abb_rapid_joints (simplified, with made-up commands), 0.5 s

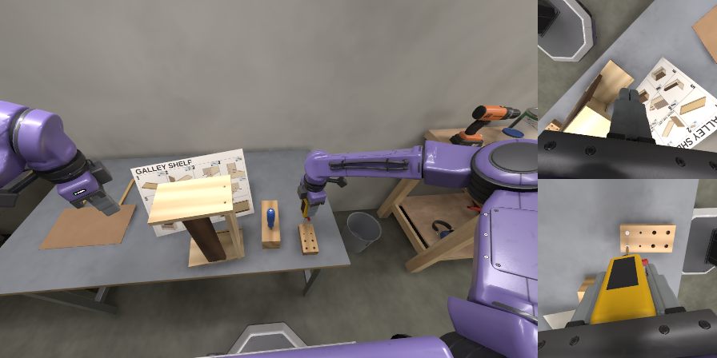R joints 114 36 49 101 -54 -73 -25, 505 -176 187, 0 -1 -100, -99 -16 0, 46. L joints 119 80 82 118 55 133 117, 408 347 384, 1 0 -100, 80 60 0, 0. Torso joints 827. Base. Camera 129 -6 762, 67 -5 -74, -8 -100 0
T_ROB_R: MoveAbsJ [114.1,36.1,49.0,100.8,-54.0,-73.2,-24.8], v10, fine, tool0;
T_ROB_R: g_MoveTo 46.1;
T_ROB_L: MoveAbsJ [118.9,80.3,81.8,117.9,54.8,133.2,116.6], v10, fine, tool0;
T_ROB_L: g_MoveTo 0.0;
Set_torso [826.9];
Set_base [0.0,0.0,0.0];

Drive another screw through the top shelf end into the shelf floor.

T_ROB_R: MoveAbsJ [118.9,36.9,49.5,102.2,-49.2,-77.1,-24.4], v50, fine, tool0;
T_ROB_R: g_MoveTo 36.2;
T_ROB_L: MoveAbsJ [119.0,80.6,81.8,118.2,54.7,133.3,116.5], v10, fine, tool0;
T_ROB_L: g_MoveTo 5.0;
